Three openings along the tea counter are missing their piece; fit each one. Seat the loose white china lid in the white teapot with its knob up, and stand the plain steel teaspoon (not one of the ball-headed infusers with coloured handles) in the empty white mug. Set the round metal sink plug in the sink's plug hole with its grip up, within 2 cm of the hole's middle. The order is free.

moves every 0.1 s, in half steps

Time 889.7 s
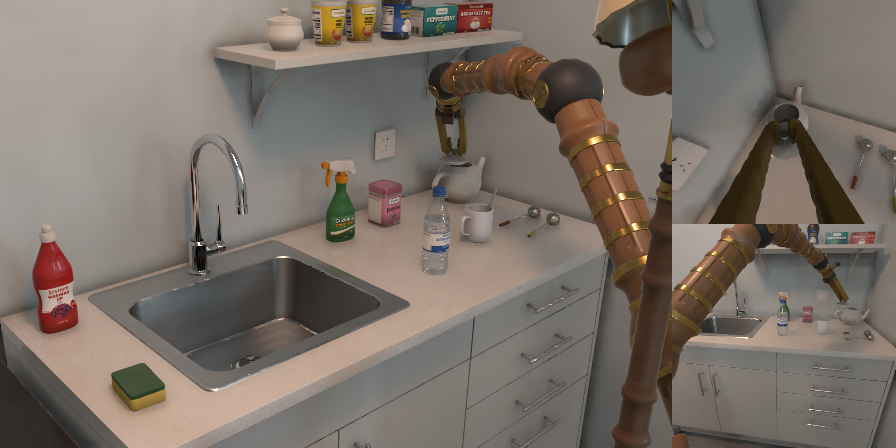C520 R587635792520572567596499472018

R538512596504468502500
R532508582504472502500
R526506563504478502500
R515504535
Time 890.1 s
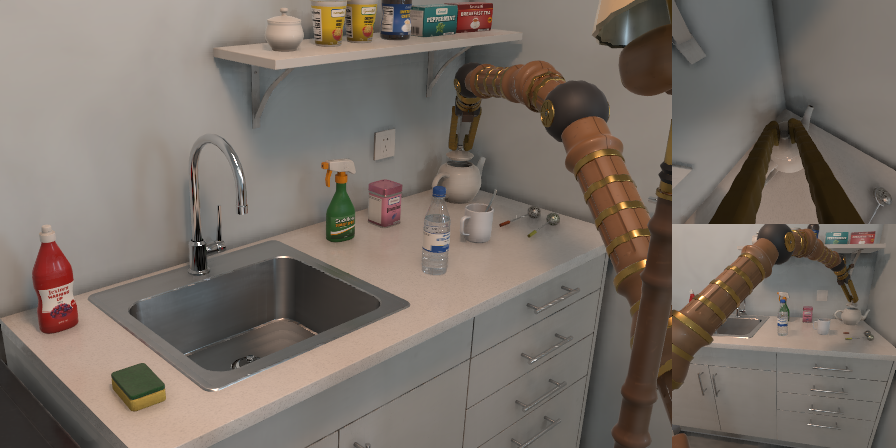C520 R595637813504571570600500494018

R505502512503496499500
hold
hold
R497510496
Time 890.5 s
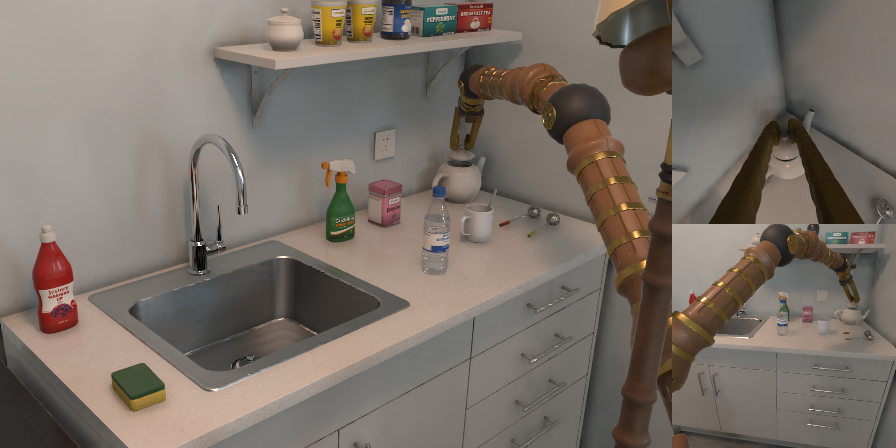C520 R596637814503570571600500496018

R497520494
R497522496
R501518498
R500516500
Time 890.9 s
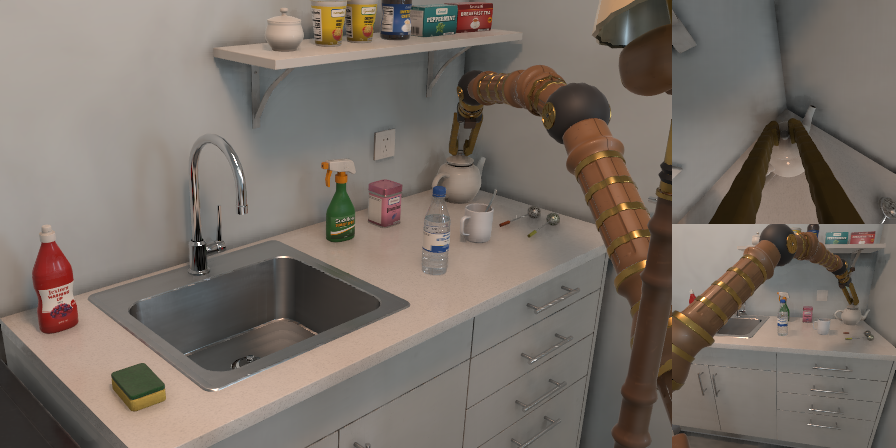C520 R595642813503570571600500496018

R500514500
R500512500
R501508498
R501504498
